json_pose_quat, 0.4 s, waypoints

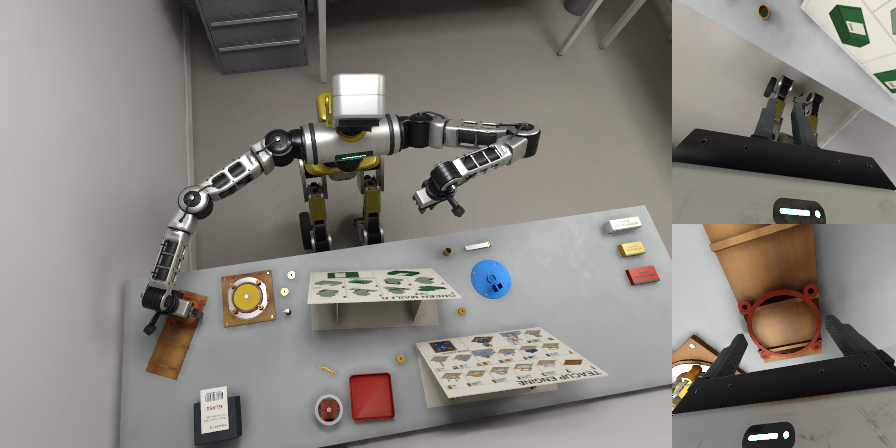R 451 -608 31, 0 0 -100, -40 -92 0, 110. L 289 200 222, -1 0 -100, 26 -97 0, 22. Base. Camera 724 -168 1329, -36 7 -93, 16 99 2
{"right": {"position": [0.451, -0.608, 0.031], "rotation": [0.001, -0.979, 0.202, 0.001], "gripper": 0.110}, "left": {"position": [0.289, 0.200, 0.222], "rotation": [0.000, -0.992, -0.130, 0.003], "gripper": 0.022}, "base": [0.000, 0.000, 0.000]}

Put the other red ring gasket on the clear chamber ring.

{"right": {"position": [0.451, -0.608, 0.017]}, "left": {"position": [0.290, 0.200, 0.223], "rotation": [0.001, -0.992, -0.130, 0.003]}}
